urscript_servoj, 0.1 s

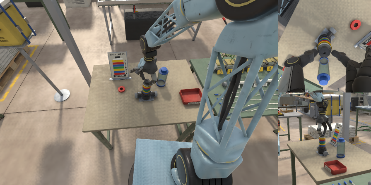R joints -6 19 17 119 -8 43 -19, 562 196 198, 0 0 -100, 68 74 0, 44, tips 0 -35 176, 30 125 157, 0 33 178, -30 124 157. Torso joints 486. Camera 13 209 827, 58 4 -82, 7 -100 0
servoj([-0.1127, 0.3319, 0.2985, 2.0844, -0.1362, 0.7468, -0.3328])
rq_move(181)
set_thumb([0.000, -0.035, 0.176])
set_index([0.030, 0.125, 0.157])
set_middle([0.000, 0.033, 0.178])
set_ring([-0.030, 0.124, 0.157])
set_torso([0.486])

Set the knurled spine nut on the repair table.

servoj([-0.1898, 0.3280, 0.2122, 2.0818, -0.1041, 0.7476, 0.0227])
set_index([0.030, 0.124, 0.157])
set_ring([-0.030, 0.123, 0.157])
